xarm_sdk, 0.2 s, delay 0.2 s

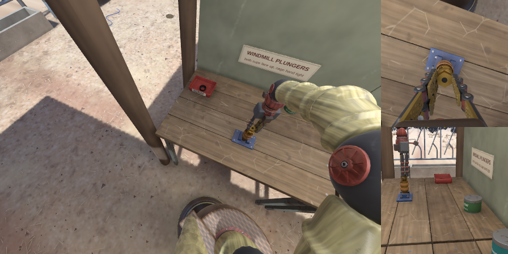R 496 304 1039, 0 0 -100, -71 71 0, 29. Base. Camera 17 244 1715, 30 36 -88, 76 -65 0
arm.set_servo_cartesian([496.2, 304.4, 1039.2, 180.0, -0.1, -135.1])
arm.set_gripper_position(188)
base.move(0.0, 0.0, 0.0)

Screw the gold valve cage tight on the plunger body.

arm.set_servo_cartesian([496.9, 304.9, 1039.2, 180.0, -0.2, -135.1])
arm.set_gripper_position(279)
